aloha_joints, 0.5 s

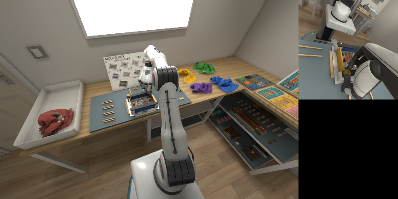R joints 12 47 57 -43 143 147, 615 -88 83, -1 -1 -100, -83 56 0, 9, tips 24 45 154, 26 86 156, 9 64 89, -14 61 79, -31 60 72. Torso joints 403. Base. Camera 17 129 669, 64 -23 -74, -34 -94 0
[0.207, 0.819, 0.997, -0.748, 2.498, 2.568, 0.06, 0.024, 0.045, 0.154, 0.026, 0.086, 0.156, 0.009, 0.064, 0.089, -0.014, 0.061, 0.079, -0.031, 0.060, 0.072, 0.403, 0.000, 0.000, 0.000]

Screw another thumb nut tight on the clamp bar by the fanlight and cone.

[0.069, 0.775, 1.072, -1.119, 2.489, 1.941, 0.12, 0.024, 0.040, 0.154, 0.025, 0.092, 0.156, 0.009, 0.063, 0.097, -0.014, 0.058, 0.087, -0.030, 0.057, 0.079, 0.403, 0.000, 0.000, 0.000]
